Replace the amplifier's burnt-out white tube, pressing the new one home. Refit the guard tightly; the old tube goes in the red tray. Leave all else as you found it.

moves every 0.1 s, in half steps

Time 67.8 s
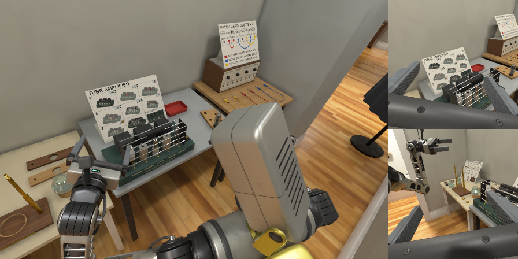C543 R553636370403507475475491596110e624697356 L449612344493507599595531505110e443678277

hold
E490500
E466500
E438501
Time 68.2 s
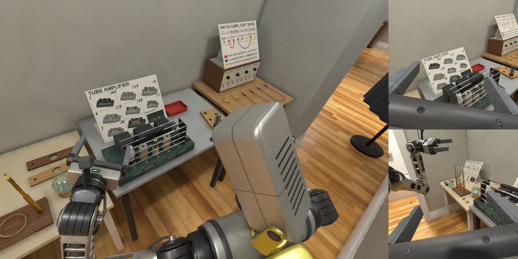C543 R553636370403507475475491596110e624697356 L449612344493507599595531505110e443678277

E421501
E426501
E450500
hold
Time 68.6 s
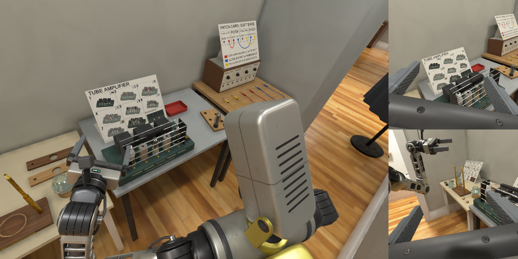C543 R553636370403507475475491596110e624697356 L449612344493507599595531505110e443678277

hold
hold
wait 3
R500498500 L500498500
R500490500e500490500 L500490500e500490500
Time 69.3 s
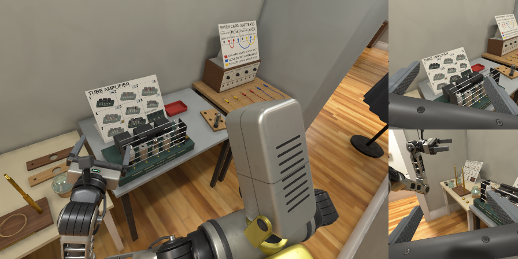C543 R553636370403507475475491596110e624697357 L449612344493507599595531505110e443678277

R500476500e501474498 L500476500e500476500
R500464500e501464498 L500464500e502466501
R500466500e499464497 L500466500e502466501
R500476500e499476497 L500478500e503478499
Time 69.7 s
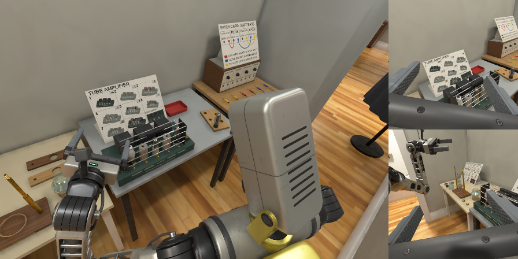C543 R553630370403507475475490596110e624690357 L449605345493507599595531505110e443671277

hold
L500498500
hold
hold
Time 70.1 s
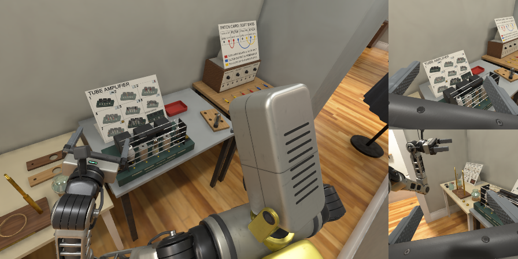C543 R553628370403507475475491596110e624689356 L449604344493507599595531505110e443670277

R500500500
R508502505503498495493 L502502501499502502495
R526506519509490482500 L505506503493510503500
R546508532514482466493 L512516507486522508496
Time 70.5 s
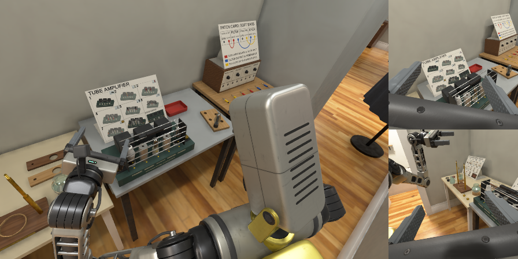C543 R557629373406517471469489594096e626686360 L450605345498511599594533498101e443670277

R562510544519476455500 L521528511475536513500
R574510551523472448493e575386569 L526536512469546516496
R578510552526472448500e586370552 L527538510468550517500
R575510550524474451493e565378536 L525536509468548517495
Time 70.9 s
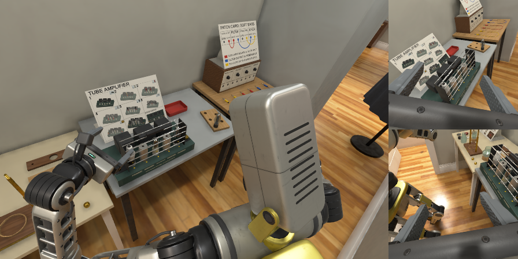C543 R573632384427556460446489584082e641662374 L455613347529534589582539459092e439663275

R559512542521478456500e535402527 L522532507472544515500
R544514535518480460493e520414520 L520528506475540513495
R528522534516486463500e519424512 L520530506474542515500
R513534539514498466492e512442507 L520534506470546517496e479438511
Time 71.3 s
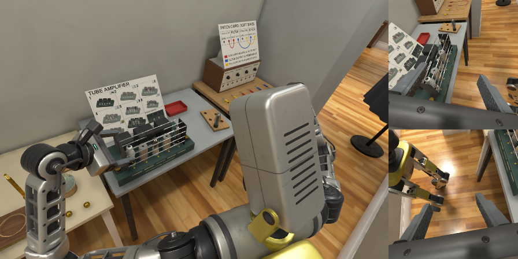C543 R581636392453579461434497575067e647642379 L460620349550556567559535427083e434652274

R480548532509512475500e508464503 L519536503468548517500e484444530
R438558515505524489493e508480498 L516534501467550519495e489450552
R423558501501528498500e503496499 L513534499465550518500e493454560
R431550497502524501500e493510503 L511534498466550516496e498456560
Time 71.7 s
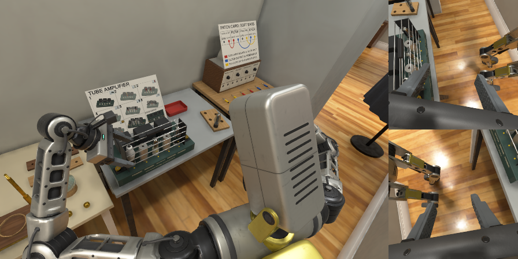C543 R570648395455584471447501585060e648637379 L463627349559576528522518404074e431640283

R452532498502516501500 L509530496470544517500e499458542
R478514498 L505526496477534514500e497446519
L505524496479526511495e495442504
L501536498484500507500e495462478
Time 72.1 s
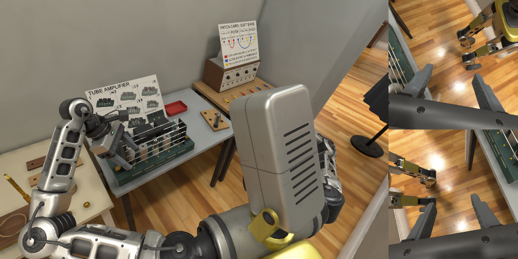C543 R565651395453584473451500587060e647639380 L464633348555583500498501400069e431629289

L496556502493464503496e493492439
L488568500499442502500e496508410
L482568495500436500495
L483554494500448500500
